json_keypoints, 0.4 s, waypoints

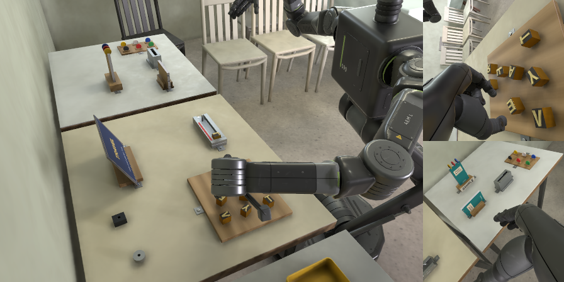R 365 -381 290, 40 63 -66, 68 -69 -25, 96, tips 15 -12 123, 21 106 124, 4 106 125, -13 107 122, -28 104 102. L 554 311 72, 34 -34 -88, 71 70 0, 20, tips 15 -22 124, 15 -72 125, 6 -43 74, -10 -40 66, -21 -39 59. Base. Camera 665 871 694, -11 -77 -63, -99 14 0
{"right": {"points": [316.7, -456.6, 369.5, 325.9, -340.4, 304.9, 404.6, -420.6, 276.0], "thumb": [15.0, -12.0, 123.1], "index": [21.1, 105.6, 124.2], "middle": [4.0, 106.3, 125.3], "ring": [-12.5, 106.7, 121.6], "little": [-28.2, 104.4, 102.2]}, "left": {"points": [513.4, 352.4, 177.0, 568.2, 325.4, 71.8, 539.4, 296.9, 71.9], "thumb": [14.6, -22.2, 124.2], "index": [15.0, -72.0, 125.4], "middle": [6.2, -43.3, 73.8], "ring": [-9.7, -40.2, 66.0], "little": [-21.4, -39.0, 59.3]}, "base": [0.0, 0.0, 0.000]}

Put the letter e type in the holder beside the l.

{"right": {"points": [316.9, -456.9, 369.3, 326.1, -340.8, 304.6, 404.8, -421.0, 275.8]}, "left": {"points": [519.0, 349.6, 145.0, 573.3, 321.8, 39.8, 545.6, 294.8, 39.8], "thumb": [14.6, -24.6, 124.2], "index": [15.0, -69.3, 125.4], "middle": [5.7, -44.1, 73.6], "ring": [-9.7, -40.2, 65.6], "little": [-21.3, -39.0, 59.3]}, "base": [-0.2, 0.1, 0.000]}
